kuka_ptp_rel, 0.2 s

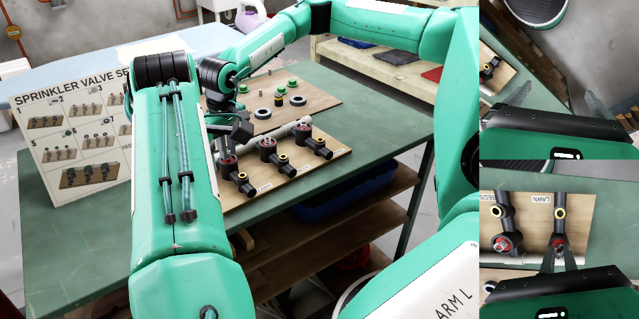R joints 94 21 -98 92 -87 83 -84, 596 -33 98, 1 0 -100, 42 91 0, 18. L joints 103 59 -86 115 103 -101 58, 500 287 240, 0 0 -100, 0 100 0, 110. Torso joints 514. Base. Camera 255 620 629, 34 -72 -61, -93 -37 -8

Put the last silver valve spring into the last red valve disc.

R: PTP_REL {A1 -0.33, A2 0.16, A3 -0.23, A4 0.29, A5 -0.52, A6 -0.49, A7 0.18}
R: GRIP(9.7)
